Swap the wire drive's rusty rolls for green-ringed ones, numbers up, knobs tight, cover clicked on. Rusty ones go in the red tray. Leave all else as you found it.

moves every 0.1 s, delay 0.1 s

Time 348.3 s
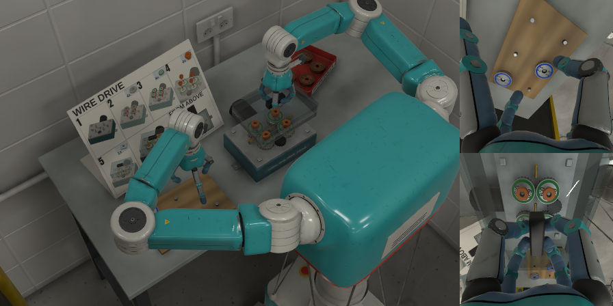C554 R532815523501600501486501401021t500484621i519500622m500518622r482500622e590773564 L475830472500600500593500536060t500536623i590500614m500463623r404500609e450780404

R497506497t500536468i453500444m500455441
hold
hold
hold
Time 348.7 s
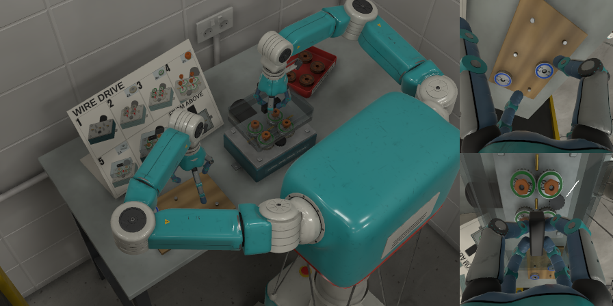C554 R531817523500600500486500401021t500484621i519500622m500518622r482500622e590774564 L476830472500600500593500536060t500536623i590500614m500463623r404500609e450780404

R502504500
R502511501
R501516501
R501519500
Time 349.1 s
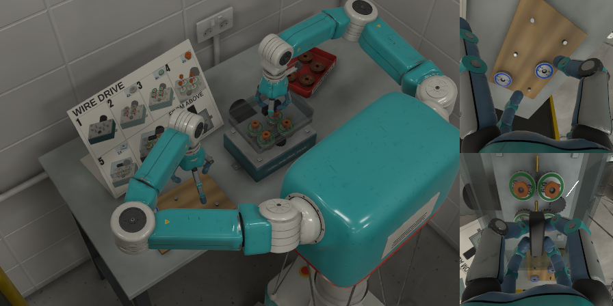C554 R531821523500600500486500401021t500484621i519500622m500518622r482500622e590777565 L476830472500600500593500536060t500536623i590500614m500463623r404500609e450780404

R501521500
R501519500
R501513499
R501507499t500535469i453501444r546501444
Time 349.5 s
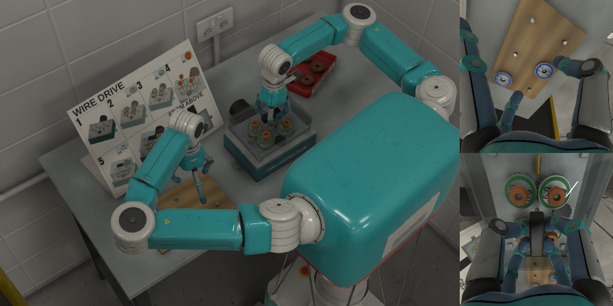C554 R531830523500600500487500401021t500484621i519500622m500518622r482500622e590782565 L476830472500600500593500536060t500536623i590500614m500463623r404500609e450780404

hold
hold
hold
R499499500
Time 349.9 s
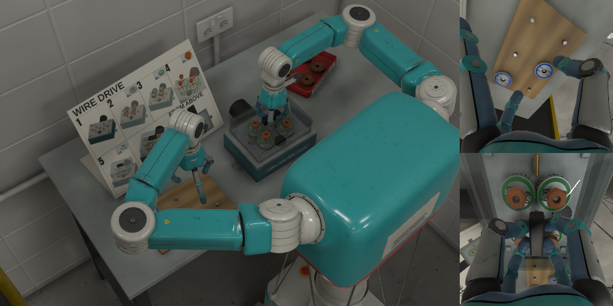C554 R532831523501600500486500401021t500484621i519500622m500518622r482500622e590782565 L476830472500600500593500536060t500536623i590500614m500463623r404500609e450780404

R499501500
R500504500
R500506500
R499508499
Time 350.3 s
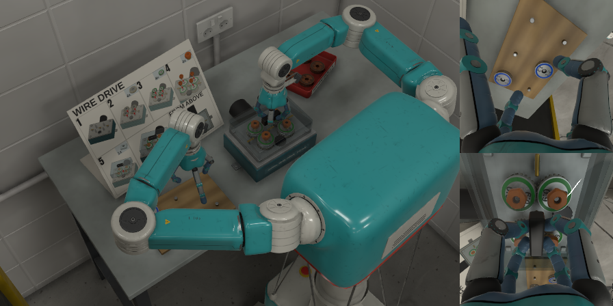C554 R532831523500600499486499401021t500484621i519500621m500518622r482500622e591783565 L476830472500600500593500536060t500536623i590500614m500463623r404500609e450780404

R499510499t500537465i453500445m500455445r546500445
R499510499
R499510499
R499511499
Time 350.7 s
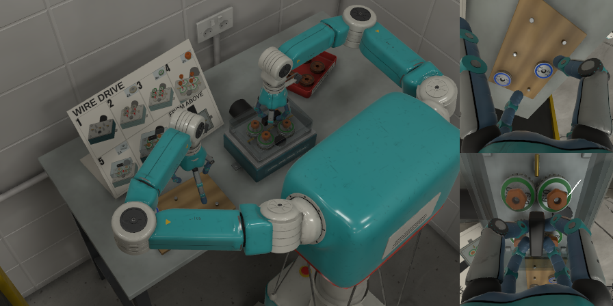C554 R532832523500600499486499401021t500484621i519500621m500518622r482500622e591783566 L476830472500600500593500536060t500536623i590500614m500463623r404500609e450780404

hold
hold
R499507499t500533471i455500453m500457453r544500453
R499503499t500512491i473500482m500475482r526500482
R499502499t500480502i508500500m500510500r491500500
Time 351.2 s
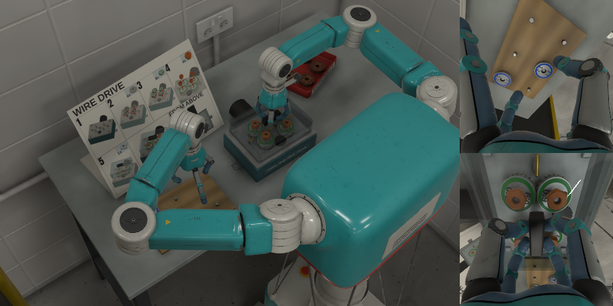C554 R532831523500600499486499401021t500484621i519500621m500518622r482500622e591783566 L476830472500600500593500536060t500536623i590500614m500463623r404500609e450780404

Rt500468502i531500502m500531501r469500501
Rt500464501i536500501m500536501r464500501
R500500499500499500500t500481500m500527500r472500500
R501500499500498500500t500494500i518500499m500516499r487500499
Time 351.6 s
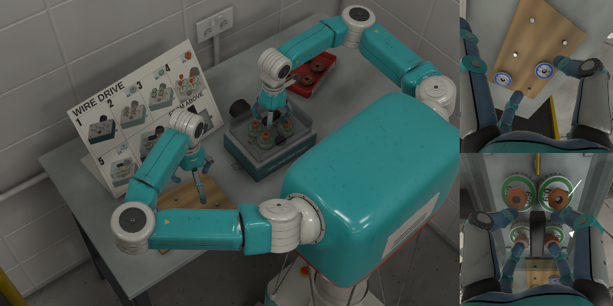C554 R531832523500600500486500401080t500451623i544500623m500545623r455500623e590783565 L476830472500600500593500536060t500536623i590500614m500463623r404500609e450780404

Rt500501500i510500499m500508499r497500500
Rt500502500i500500501m500499500r500500501
R501497500t500503500i495500501m500495501r504500501
R501486500t500512499i481500500m500482500r517500499
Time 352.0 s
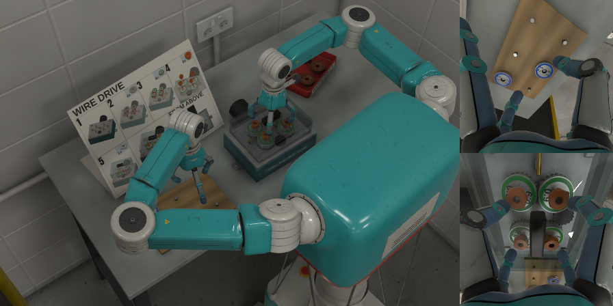C554 R531832523500600500488500401090t500450623i555500623m500553623r448500623e591783565 L476830472500600500593500536060t500536623i590500614m500463623r404500609e450780404

R501472499t500521497i469500496m500470496r530500495
R504459500t500525494i462500490m500463490r537500489
R509452503t500489501i511500501m500511501r487500501
R519455508e518466505
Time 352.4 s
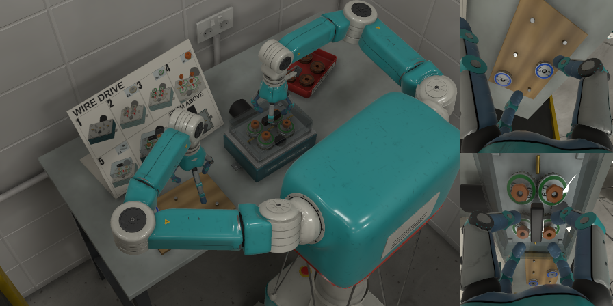C554 R532819524500600500488500401035t500473619i522500618m500522618r480500618e592774565 L476830472500600500593500536060t500536623i590500614m500463623r404500609e450780404

R531463512500499500500e531469511
R541476517i511500500
R546488520
R543496519
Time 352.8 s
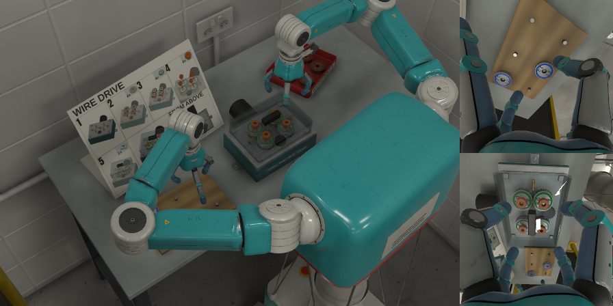C554 R546806529500600500489500401083t500451623i548500624m500548624r452500623e608766571 L476830472500600500593500536060t500536623i590500614m500463623r404500609e450780404

R538498516
R528499512
R518499508
R509499503
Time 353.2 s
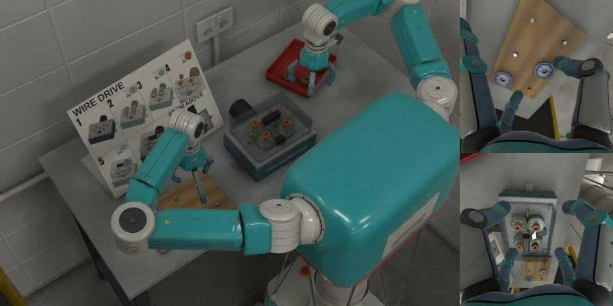C554 R560806536500600500489500401084t500451623i549500623m500549623r451500623e621766575 L476830472500600500593500536060t500536623i590500614m500463623r404500609e450780404

R503499500501500500500
hold
hold
hold
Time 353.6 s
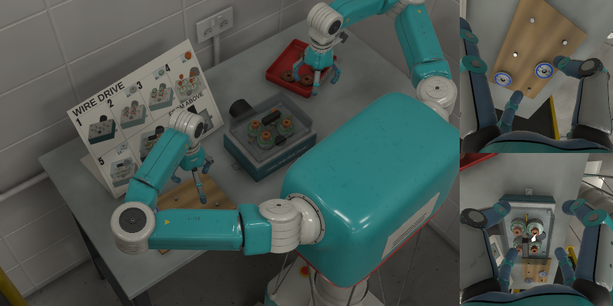C554 R562806536500600501489501401084t500451623i549500623m500549623r451500623e622766575 L476830472500600500593500536060t500536623i590500614m500463623r404500609e450780404

hold
hold
hold
hold
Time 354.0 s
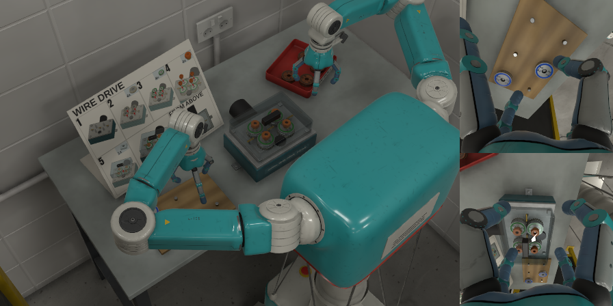C554 R562806536500600501489501401084t500451623i549500623m500549623r451500623e622766575 L476830472500600500593500536060t500536623i590500614m500463623r404500609e450780404

hold
hold
hold
hold
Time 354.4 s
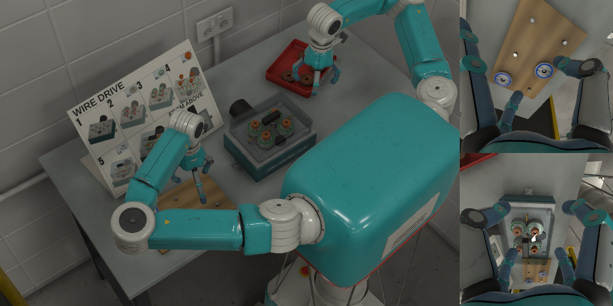C554 R562806536500600501489501401084t500451623i549500623m500549623r451500623e622766575 L476830472500600500593500536060t500536623i590500614m500463623r404500609e450780404

done
